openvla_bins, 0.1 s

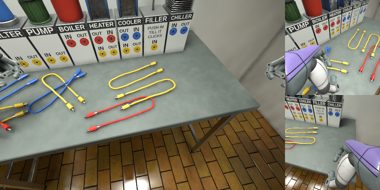R 404 -34 413, -42 74 53, -17 -64 75, 15, tips 17 25 106, 17 68 108, 6 43 74, -10 40 66. L -398 -36 414, 42 74 53, -18 64 -75, 15, tips 17 -26 106, 17 -68 108, 6 -43 75, -10 -40 66. Base. Head 0 52. Camera 502, 0 -61 -79

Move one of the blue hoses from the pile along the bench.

128 128 128 128 128 128 40 128 128 128 128 128 128 128 128 128 128 128 128 128 128 128 128 128 128 40 128 128 128 128 128 128 128 128 128 128 128 128 126 141 130 128 128
